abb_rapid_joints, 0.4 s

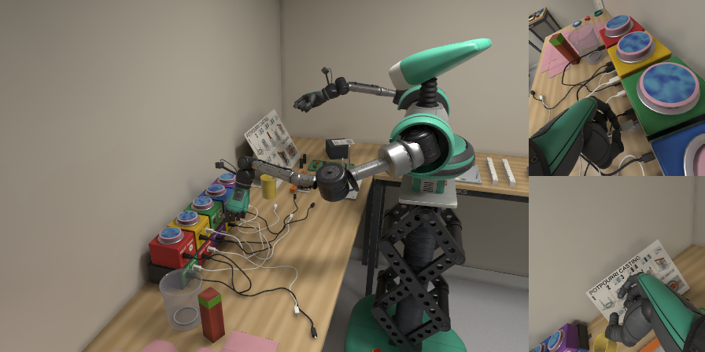R joints 61 78 -48 120 59 -49 115, 551 -242 362, 51 72 -47, 76 -63 -16, 16, tips 17 25 107, 17 69 108, 7 44 74, -10 40 66, -21 39 60. L joints 69 33 -63 57 42 -89 120, 639 330 103, 25 -24 -94, 7 -96 26, 0, tips 16 -38 107, 20 -53 109, 6 -45 63, -10 -43 56, -22 -42 51. Torso joints 345. Base. Camera 49 1494 895, 33 -84 -43, -94 -35 -4
T_ROB_R: MoveAbsJ [60.8,77.6,-47.5,119.5,58.6,-49.1,115.4], vmax, fine, tool0;
T_ROB_R: g_MoveTo 16.0;
T_ROB_R: Set_thumb [17.4,25.3,106.6];
T_ROB_R: Set_index [17.2,68.5,107.8];
T_ROB_R: Set_middle [6.6,44.0,74.3];
T_ROB_R: Set_ring [-9.9,40.2,66.1];
T_ROB_R: Set_little [-21.4,39.3,59.9];
T_ROB_L: MoveAbsJ [69.2,32.8,-63.5,56.9,41.7,-89.2,120.0], vmax, fine, tool0;
T_ROB_L: g_MoveTo 0.0;
T_ROB_L: Set_thumb [16.0,-37.8,106.8];
T_ROB_L: Set_index [19.7,-53.1,109.4];
T_ROB_L: Set_middle [6.5,-44.7,62.7];
T_ROB_L: Set_ring [-9.9,-43.0,55.7];
T_ROB_L: Set_little [-21.9,-41.9,50.6];
Set_torso [344.9];
Set_base [0.0,0.0,0.0];

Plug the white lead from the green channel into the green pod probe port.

T_ROB_R: MoveAbsJ [60.9,77.3,-47.5,119.4,58.5,-49.2,115.4], vmax, fine, tool0;
T_ROB_R: g_MoveTo 16.1;
T_ROB_R: Set_thumb [17.4,25.1,106.6];
T_ROB_R: Set_middle [6.6,44.0,74.4];
T_ROB_R: Set_ring [-9.9,40.2,66.2];
T_ROB_R: Set_little [-21.2,39.3,60.0];
T_ROB_L: MoveAbsJ [69.9,31.8,-63.4,54.6,41.6,-88.6,118.9], vmax, fine, tool0;
T_ROB_L: Set_thumb [19.5,-52.8,97.9];
T_ROB_L: Set_index [21.7,-38.0,98.4];
T_ROB_L: Set_middle [6.4,-44.5,62.9];
T_ROB_L: Set_ring [-10.3,-42.6,55.8];
T_ROB_L: Set_little [-21.3,-41.1,51.2];
